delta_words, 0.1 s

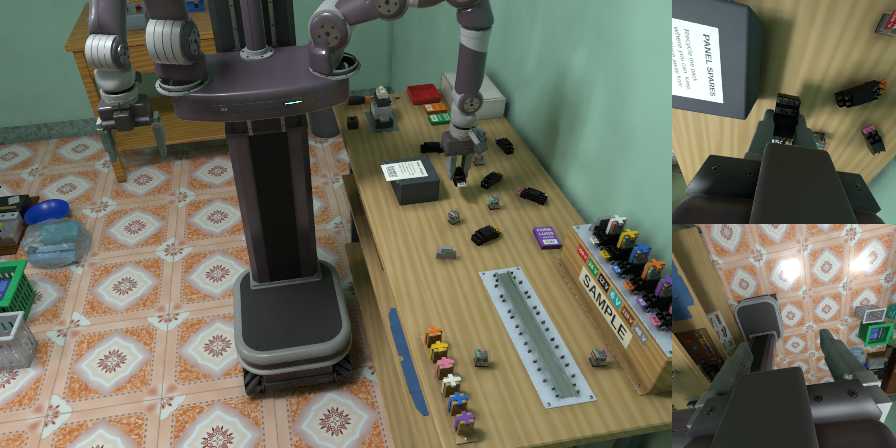R -446 661 1029, 0 100 0, -99 0 -16, 94. L 297 902 1256, 0 100 0, 99 0 16, 28. Base. Camera 985, -2 65 76, 100 3 0

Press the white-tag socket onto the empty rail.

R right 0 tipaway 0 L right 3 near 7 cw 2 close 28
